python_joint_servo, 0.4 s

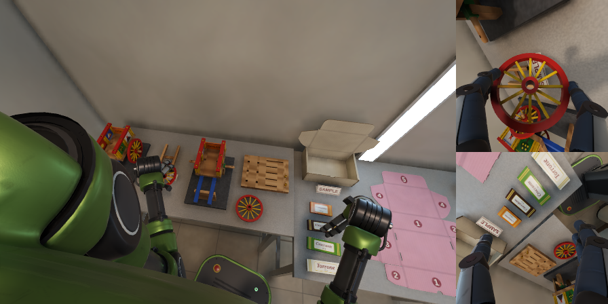R joints 1 -12 125 -13 -75 -155, 442 -239 1041, 3 7 -100, -90 43 0, 126, tips 0 -75 145, 12 74 146, -12 74 147. L joints 43 -14 109 -16 -92 -46, 350 469 932, 52 17 -84, -85 17 -50, 114, tips 0 67 147, 12 -58 149, -12 -71 146. Torso joints 794. Base. Head 25 57. Camera 95 30 1786, 49 23 -84, 42 -91 0
right.servo_j([0.016, -0.205, 2.190, -0.221, -1.317, -2.698])
right.gripper.move(0.126)
right.move_thumb(0.000, -0.075, 0.145)
right.move_index(0.012, 0.074, 0.146)
right.move_middle(-0.012, 0.074, 0.147)
left.servo_j([0.754, -0.243, 1.900, -0.275, -1.600, -0.809])
left.gripper.move(0.114)
left.move_thumb(0.000, 0.067, 0.147)
left.move_index(0.012, -0.058, 0.149)
left.move_middle(-0.012, -0.071, 0.146)
torso.move(0.794)
base.move(0.000, 0.000, 0.000)
head.move(0.434, 1.000)

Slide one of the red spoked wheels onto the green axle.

left.servo_j([0.736, -0.289, 1.924, -0.003, -1.536, -0.169])
left.gripper.move(0.100)
left.move_thumb(0.000, 0.055, 0.149)
left.move_index(0.012, -0.056, 0.150)
left.move_middle(-0.012, -0.054, 0.150)
